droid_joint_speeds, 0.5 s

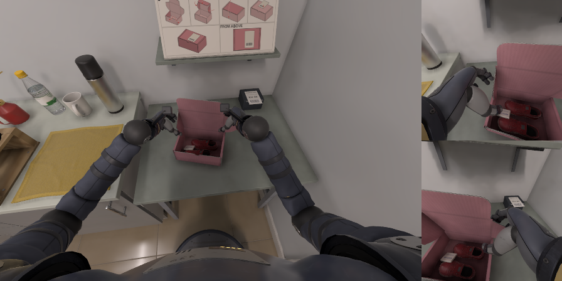R joints 18 13 -25 117 4 -76 64, 558 -79 188, 28 48 -83, 92 -38 9, 52, tips 15 13 125, 24 81 125, 6 81 126, -10 40 66, -21 39 59. L joints 24 31 -34 115 17 -68 74, 564 115 174, 24 -50 -83, -94 -33 -7, 65, tips 15 -8 124, 24 -90 125, 6 -86 125, -10 -40 66, -22 -39 59. Torso joints 769. Base. Head -3 54. Camera 120 -4 671, 59 -3 -81, -5 -100 0

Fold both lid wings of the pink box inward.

[-0.01, 0.04, 0.10, 0.05, 0.08, -0.04, 0.01, 0.49, 0.000, 0.003, 0.000, 0.000, -0.002, 0.000, -0.001, -0.001, -0.001, -0.001, -0.001, -0.003, 0.000, 0.000, 0.000, 0.14, 0.44, 0.03, -0.38, 1.02, 0.74, -0.96, 0.33, 0.000, 0.000, 0.000, -0.001, 0.005, 0.002, 0.000, 0.000, 0.000, 0.000, 0.000, 0.000, 0.000, 0.000, 0.000, 0.000, 0.000, 0.000, 0.002, 0.00, 0.00]
